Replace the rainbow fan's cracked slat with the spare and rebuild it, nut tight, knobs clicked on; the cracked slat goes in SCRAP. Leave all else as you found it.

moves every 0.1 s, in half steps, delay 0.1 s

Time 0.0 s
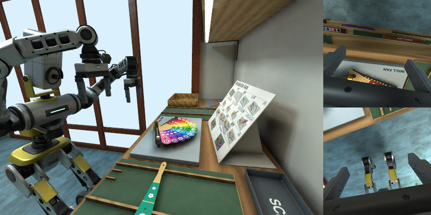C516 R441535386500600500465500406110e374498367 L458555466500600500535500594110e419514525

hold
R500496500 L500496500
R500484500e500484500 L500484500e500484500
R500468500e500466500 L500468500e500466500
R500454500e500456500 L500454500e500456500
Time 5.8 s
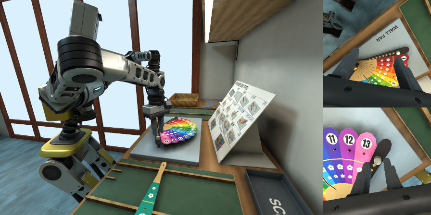C516 R496576393500600500429500429025e459502334 L490549471500600501594500535066e449493530

L501522462498538499500e522506477
L501522462500538500495e522504474
L501520462500540500500e523508473
L501520462500540500496e523512475
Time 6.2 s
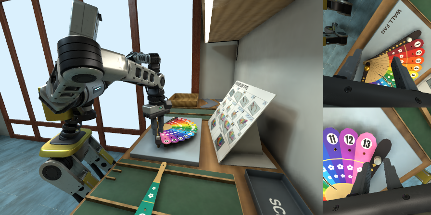C516 R496576393500600500429500429025e459502334 L491554463500600500600500507056e454494525

L501520462500540500500e522512474
L502522460500540500495e523512473
L502522460500540500500e522512471
L501522462500538500495
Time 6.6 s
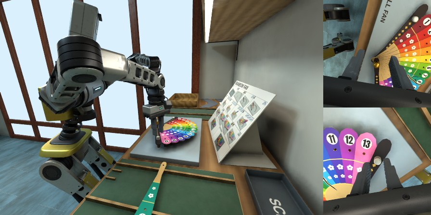C516 R496576393500600500430500429025e459502334 L491558454500600500597500477047e459497519

L501522462500538500500
L503520463498540499495
L501520462498540499500
L501522462500538500496
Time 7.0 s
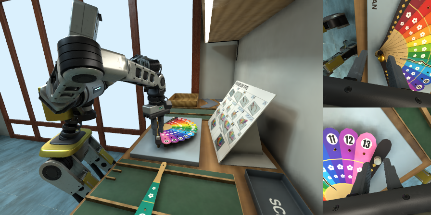C516 R496576393500600500430500429025e459502334 L491563446501600500587500450037e464501513

L503524463500538500500e516514469
L502524467500538500497e513512472
L500530472500534500500e514518475
L499538476500526500500e512520479
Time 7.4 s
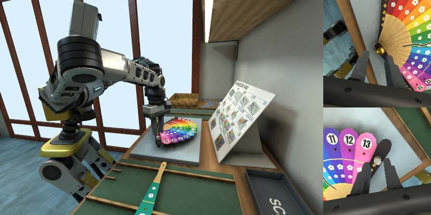C516 R496576393500600500430500429025e459502334 L491568439500600500570500428030e467504506

L500540484
L502536491
L501522498
L500508500
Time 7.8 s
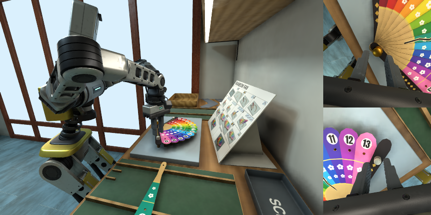C516 R496576393500600500430500429025e459502334 L492575437500600500566500425030e469508504

hold
hold
R500516500 L502516501
R500530500 L502530501500502500500
R500532500 L502532501
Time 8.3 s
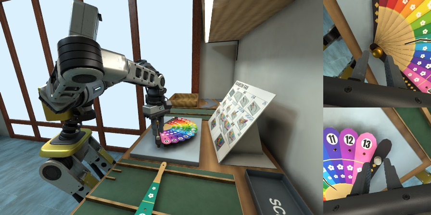C516 R496578393500600500429500429025e460503334 L492578437500600500566500425030e469510504

R500522500 L500522500
R500512500 L498510499
hold
R500500500
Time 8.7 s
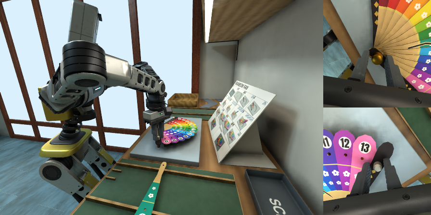C516 R496582393500600500430500429025e461504334 L492581437500600500565500424030e470511504

R500500500500500500475 L500500500500500500470
hold
hold
hold
